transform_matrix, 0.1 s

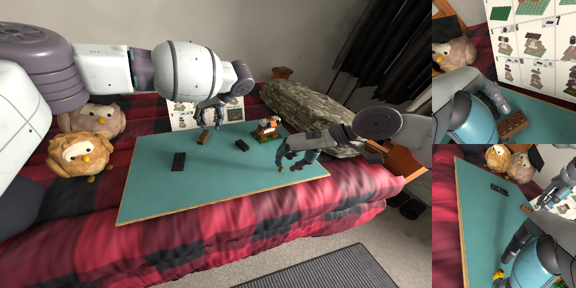R 553 -322 69, 6 10 -99, 50 86 12, 14, tips 21 34 153, 23 82 154, 9 55 93. L 804 -74 102, 1 -1 -100, -51 -86 0, 43, tips 21 -27 153, 34 -90 155, 9 -90 154. Camera 262 -13 481, 73 -12 -68, -16 -99 0
right matrix: -0.863 0.502 0.064 0.553 0.506 0.857 0.102 -0.322 -0.004 0.121 -0.993 0.069; gripper: 0.014; thumb: 0.021 0.034 0.153; index: 0.023 0.082 0.154; middle: 0.009 0.055 0.093
left matrix: 0.860 -0.510 0.011 0.804 -0.510 -0.860 -0.006 -0.074 0.012 0.000 -1.000 0.102; gripper: 0.043; thumb: 0.021 -0.027 0.153; index: 0.034 -0.090 0.155; middle: 0.009 -0.090 0.154

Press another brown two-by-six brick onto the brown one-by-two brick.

right matrix: -0.863 0.502 0.064 0.553 0.506 0.857 0.102 -0.322 -0.004 0.120 -0.993 0.069; gripper: 0.015; thumb: 0.021 0.033 0.154; middle: 0.009 0.054 0.093
left matrix: 0.883 -0.469 0.002 0.806 -0.469 -0.883 -0.004 -0.053 0.003 0.003 -1.000 0.086; gripper: 0.045; thumb: 0.021 -0.025 0.153; index: 0.034 -0.091 0.155
